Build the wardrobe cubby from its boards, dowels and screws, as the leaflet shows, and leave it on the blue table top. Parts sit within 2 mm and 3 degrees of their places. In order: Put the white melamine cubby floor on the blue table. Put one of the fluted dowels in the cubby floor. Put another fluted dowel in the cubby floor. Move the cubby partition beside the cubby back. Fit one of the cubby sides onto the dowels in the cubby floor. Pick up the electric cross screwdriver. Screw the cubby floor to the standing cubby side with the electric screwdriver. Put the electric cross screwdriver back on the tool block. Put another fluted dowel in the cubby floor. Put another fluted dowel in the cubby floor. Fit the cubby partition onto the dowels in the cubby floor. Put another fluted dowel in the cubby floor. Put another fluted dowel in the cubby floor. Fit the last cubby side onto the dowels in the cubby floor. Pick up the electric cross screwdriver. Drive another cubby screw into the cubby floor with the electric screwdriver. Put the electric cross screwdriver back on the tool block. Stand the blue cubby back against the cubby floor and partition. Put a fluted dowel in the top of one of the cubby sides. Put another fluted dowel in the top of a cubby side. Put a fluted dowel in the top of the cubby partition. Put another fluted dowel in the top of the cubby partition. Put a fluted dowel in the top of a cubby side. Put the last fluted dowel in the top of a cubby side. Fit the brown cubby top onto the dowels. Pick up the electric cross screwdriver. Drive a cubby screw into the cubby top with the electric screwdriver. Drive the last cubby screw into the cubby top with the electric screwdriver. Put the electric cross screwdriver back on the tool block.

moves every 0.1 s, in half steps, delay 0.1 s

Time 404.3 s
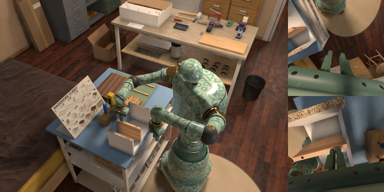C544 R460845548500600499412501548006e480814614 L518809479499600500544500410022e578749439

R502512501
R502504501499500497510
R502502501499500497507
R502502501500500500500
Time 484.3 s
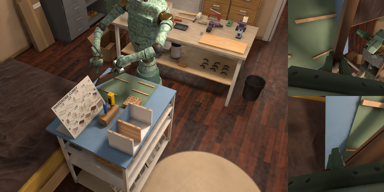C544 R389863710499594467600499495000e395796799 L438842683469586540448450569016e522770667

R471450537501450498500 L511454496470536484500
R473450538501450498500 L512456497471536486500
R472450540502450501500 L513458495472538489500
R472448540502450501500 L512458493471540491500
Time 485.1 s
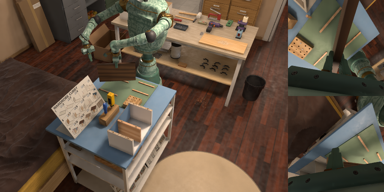C544 R378842725520595475579500561000e386785809 L443828680500600508495492600016e511749670

R471450539503450499500 L517476483481546502500
R471450539503450499500 L516476481483546503500
R470450541502450501500 L516480481485548504500
R472448542502450501500 L515482483485548504500
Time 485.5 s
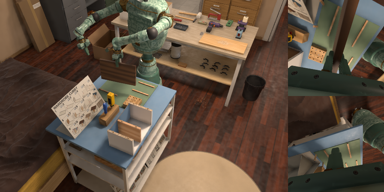C544 R371832734527595484551500586000e384779810 L446824676497600494532507594016e514742670

R472448542500452500500 L512484484487546505500
R471454539500456500500 L512486484489546506500
R482472525502472501500 L510488483488546507500
L509488486489546508500
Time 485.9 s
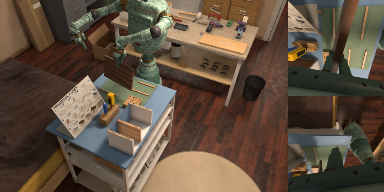C544 R365822743530595494519501598000e382774811 L449822672488598487564518574016e519739668

R502498501 L508488488491546509500
R502498501500500500500 L505490489490546511500
L503492495491548514500
L501494498493548514500
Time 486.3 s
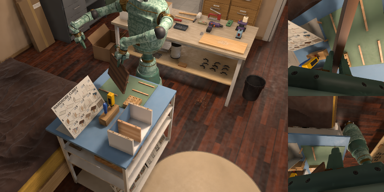C544 R365821743530595495517500599000e382773810 L450821669474596488585528544016e528738665

L498494499492546516500
L496496505493544519500
L491498514497544521500
L486500520499544522500
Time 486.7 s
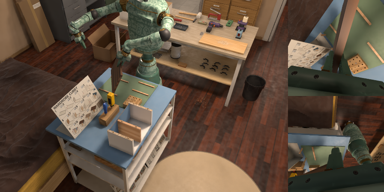C544 R365821743530595495517500599000e382773810 L449821670458591497590542510016e537741663

L481500526499542526500
L477502535502540529500
L466508553507538532500
L456510566510532536500
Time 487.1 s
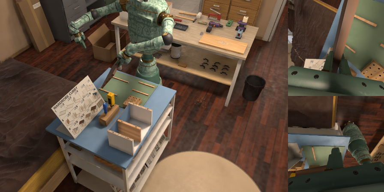C544 R365821743530595495517500599000e382773810 L443822677442580516578560482016e542749662

L447512581512524541500
L438512595516520545500
L434514604517512543500e467594520
L432514603518502542500e451580525
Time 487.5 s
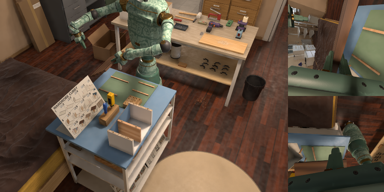C544 R365821743530595495517500599000e382773810 L429827698422552535548585478016e537771664

L433510610519498540500e424540526
L436512609518492537500e411532534
L431516605514484535500e414560550
L437514612514486535500e432594570
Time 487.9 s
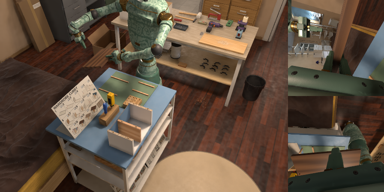C544 R365821743530595495517500599000e382773810 L413831719408524532523597491016e519782672

L437508607514482535500
L439508602513482533500
L464502567510488522500
L491496529
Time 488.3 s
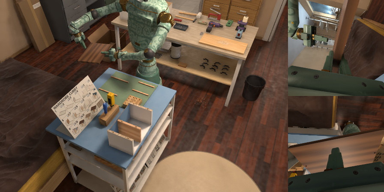C544 R365821743530595495517500599000e382773810 L401835738402503519503600499016e509801691

hold
L503492504502502505500
hold
L500494504501502507500
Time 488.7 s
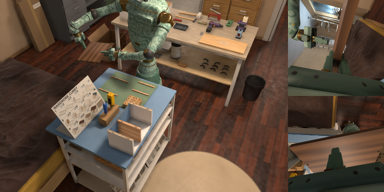C544 R365821743530595495517500599000e382773810 L401834738402502520502600500016e509801691

hold
R502498501
hold
L503494504502500505500
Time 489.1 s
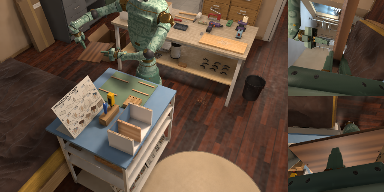C544 R365821743530595495517500599000e382773810 L401834738402501521501600500016e509801691

hold
R504498502
hold
hold
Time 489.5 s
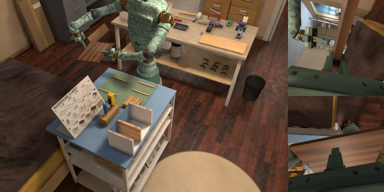C544 R365821743530595495517500599000e382773810 L401834738402501521501600500016e509801692

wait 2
B499503500
B497506499
B495509499
B493513499
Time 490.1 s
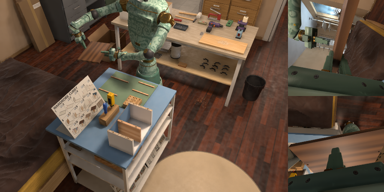C544 R366821743531595495517500599000e383773810 L402834738402501521501600500016e510801691

B491517498
B490520497
B489523497
B487526497
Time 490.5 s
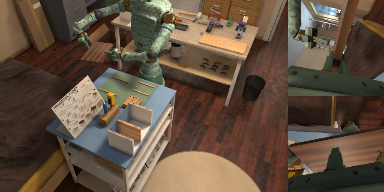C544 R375821742530595494518500598000e394773808 L411834737402501522501600500016e520801688

B485529497
B484532497
B483534496
B481536496
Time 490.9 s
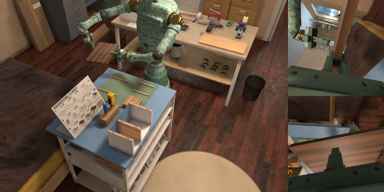C544 R387821740530595494518500598000e405773806 L423834734403501522501600500016e530801685

B480539496
B479542495
B478544495
B477545495
